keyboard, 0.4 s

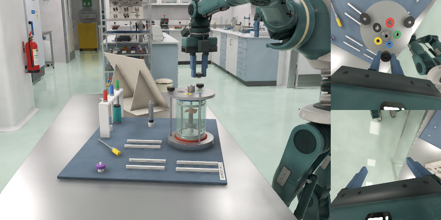R 464 96 1619, 0 100 0, -86 0 -51, 110. L 112 198 1156, 0 100 0, 95 0 31, 27. Base. Camera 474, 0 27 96, 100 0 0

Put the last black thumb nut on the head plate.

L> d3 f27 s24 q6 x25
